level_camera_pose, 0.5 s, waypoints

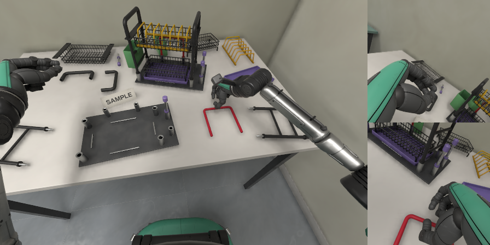R 125 451 439, -25 97 0, -9 -2 100, 9, tips 17 29 106, 18 64 107, 6 43 74, -10 40 66, -22 39 59. L -321 234 344, 39 38 84, 86 19 -48, 0, tips 16 -45 121, 24 -54 125, 6 -52 124, -9 -40 58, -21 -37 54. Base. Head -3 45. Camera 504, 1 80 60, 100 -1 0
R531613360475597500491498600009t500500500i500500500m500500500r500500500l500500500 L420559336539538584586519452000t500500500i500500500m500500500r500500500l500500500 B500500500 E500500

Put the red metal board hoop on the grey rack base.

R539613363500600500487500599010t500500501i500502501r500500501 Lt500497499i500501500m500502499
